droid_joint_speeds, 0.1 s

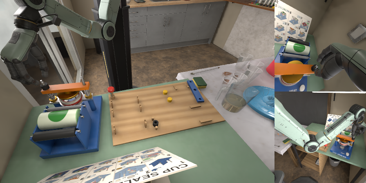R joints 73 26 102 9 -91 -11, 308 -577 1035, 1 0 -100, 52 -86 1, 28, tips 20 33 149, 31 80 150, 8 79 150, -14 48 79. Torso joints 720. Camera 851 -519 1328, -57 44 -69, 62 79 -1

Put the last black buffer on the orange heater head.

[-0.07, -0.02, 0.25, 0.18, -0.23, -0.17, 0.72, 0.000, -0.010, -0.001, 0.000, 0.019, 0.000, 0.000, 0.020, 0.000, 0.000, 0.000, 0.000, -0.001]
